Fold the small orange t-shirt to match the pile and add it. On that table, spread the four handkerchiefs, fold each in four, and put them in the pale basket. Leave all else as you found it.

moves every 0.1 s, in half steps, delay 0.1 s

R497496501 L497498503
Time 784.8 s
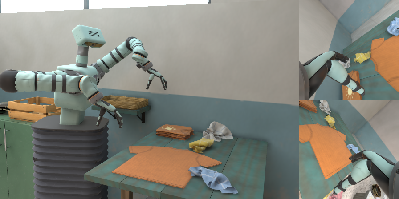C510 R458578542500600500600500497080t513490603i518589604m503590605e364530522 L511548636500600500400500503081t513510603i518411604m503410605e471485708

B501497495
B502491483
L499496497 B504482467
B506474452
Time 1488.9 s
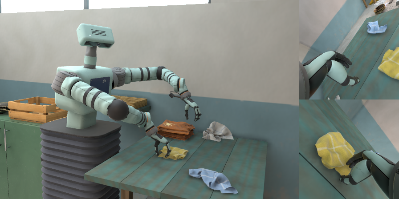C510 R520628591502600499593498463034t513516604i518563605m503563605e467559535 L560587622500600499423500564040t513487604i518435605m503435605e519531707

Ri500496500m500496500
R499502497t500505500m500496500
Rt500504500i500496500m500496500
R499504497t500504500m500496500
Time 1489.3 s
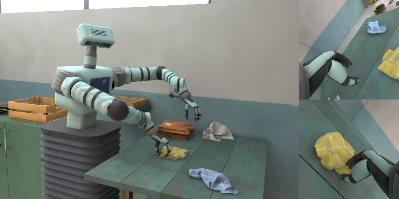C510 R520628591502600500593498463024t513522605i518560605m503558605e467559535 L560587622500600499423500564040t513487604i518435605m503435605e519531707

Rt500504500i500496500m500496500
R498504499t500504500m500496500
Rt500504500i500496500m500496500
R499504497t500505500m500496500
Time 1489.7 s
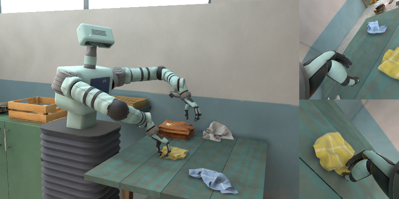C510 R521628590502600499593498463016t513526605i518557605m503553605e467559535 L560587622500600499423501564040t513487604i518435605m503435605e519531707

Rt500505500i500496500m500495500
Rt500505499m500495500
R496504499t500505499i500496500m500495500
R499504497t500505500m500495500
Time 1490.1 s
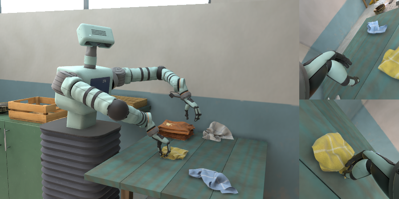C510 R521628590502600499593498463007t513531604i518554605m503548605e467559535 L560587622500600499423500564040t513487604i518435605m503435605e519531707

Ri500496500m500495500
Rt500504500m500495500
R496504499t500506500i500497501m500494500
Rt500506499i500496500m501499499
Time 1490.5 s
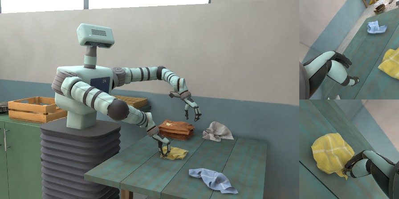C510 R522628590502600499593498463000t513534605i518550605m503544606e468559535 L560587622500600499423501564040t513487604i518435605m503435605e519531707

R496506499i500495500
Rt499502499i500494500
Rt499509498i500496499m500496499
Rt500514496i500495497m500495498
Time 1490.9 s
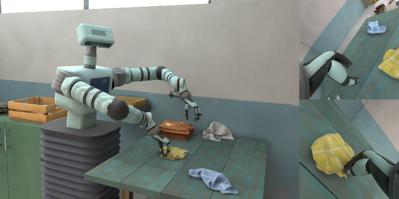C510 R522628590502600499593498463000t514535606i518548606m504544605e468559535 L560587622500600499423501564040t513487604i518435605m503435605e519531707

Rt500515495i500495497m500494498
hold
hold
R494494498
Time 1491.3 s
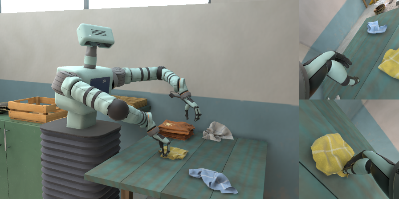C510 R522628590502600500593498463000t514537605i518548605m503543606e468559535 L560587622500600499423500564040t513487604i518435605m503435605e519531707

R494484498
R498476499
R497472501
R496470500
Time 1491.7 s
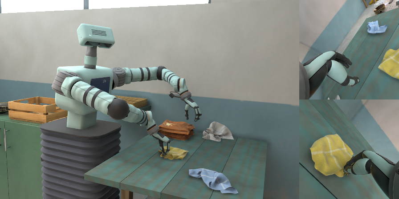C510 R522624590502600500593498463000t514540604i518547605m503542605e468557534 L560587622500600499423500564040t513487604i518435605m503435605e519531707

R496470499
R499472497
R498476499
R497484501
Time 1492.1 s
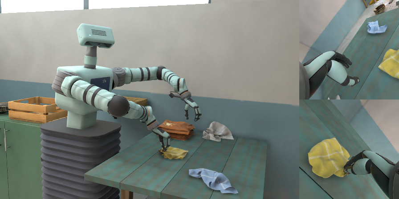C510 R522619590502600500593498463000t514540604i518547605m503542605e468554533 L560587622500600499423501564040t513487604i518435605m503435605e519531707

R498492499
hold
hold
R499486497500498500500
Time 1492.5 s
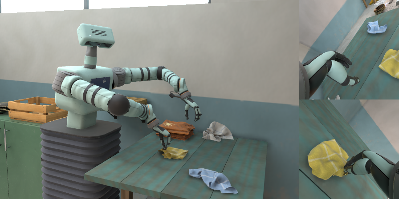C510 R522617590502600500593498463000t514540604i518547605m503542605e468553533 L560587622500600499423500564040t513487604i518435605m503435605e519531707

R503470497500494500500
R506456496500492500500e502466490
R507444494499490502500
R507436492499488502500
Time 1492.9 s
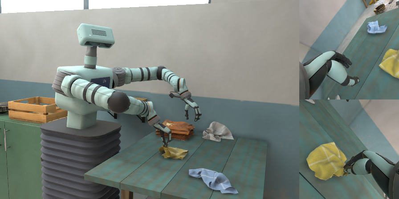C510 R523611589501600499595499468000t514540604i518547605m503542605e468546531 L560587622500600499423500564040t513487604i518435605m503435605e519531707

R508436490502488501500
R507434492502490501500
R507434492499488502500
R505432491499486502500t500509497
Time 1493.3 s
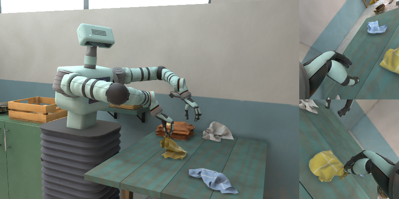C510 R525596588500600500597500476000t514540604i518547605m503542605e467538527 L560587622500600499423500564040t513487604i518435605m503435605e519531707

R504430491500486500500
R503430486500486500500
R500428483500484500500
R498426482502484501500
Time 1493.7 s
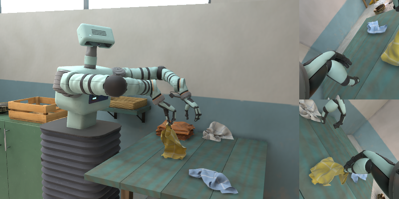C510 R527581585500600500599500488000t514541604i518547605m503542605e464530523 L560587622500600499423500564040t513487604i518435605m503435605e519531707

R498426478502484501500
R497426475500484500500
R495424474500484500500
R494422472500484500500
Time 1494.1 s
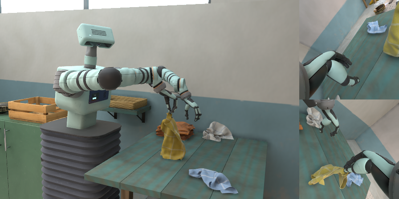C510 R527565580500600500600500501000t514541604i518547605m503542605e459522518 L560587622500600499423500564040t513487604i518435605m503435605e518531707

R493420469500484500500
R491420469500484500500
R491420469500486500500
R491434473500488500500
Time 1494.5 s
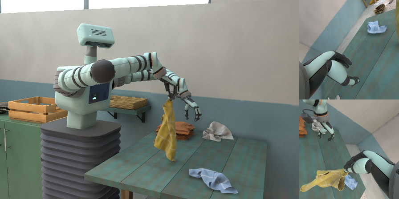C510 R525548573500600500599500513000t514541604i518547605m503542605e453515514 L560587622500600499423500564040t513487604i518435605m503435605e518531707

R493454480500492500500
R495476490500496500500
R497490497
hold
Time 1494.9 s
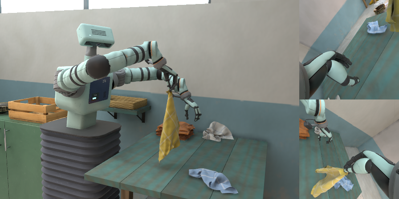C510 R525540570500600500598500518000t514541604i518547605m503542605e451513513 L560587622500600499423500564040t513487604i518435605m503435605e519531707

hold
hold
hold
hold
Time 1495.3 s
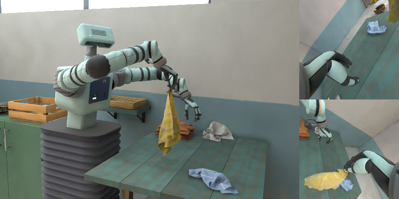C510 R525540570500600500598500518000t514541604i518547605m503542605e451513513 L560587622500600499423500564040t513487604i518435605m503435605e519531707

hold
hold
hold
hold
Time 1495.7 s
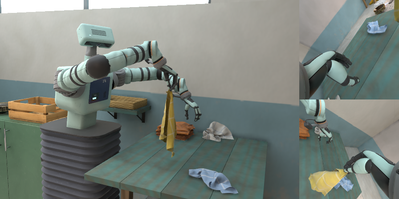C510 R525540570500600500598500518000t514541604i518547605m503542605e451513513 L560587622500600499423500564040t513487604i518435605m503435605e519531707

hold
hold
hold
hold
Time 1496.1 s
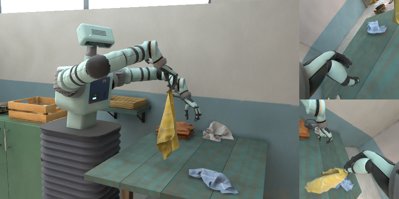C510 R525540570500600500598500518000t514541604i518547605m503542605e451513513 L560587622500600499423500564040t513487604i518435605m503435605e519531707

hold
hold
hold
hold
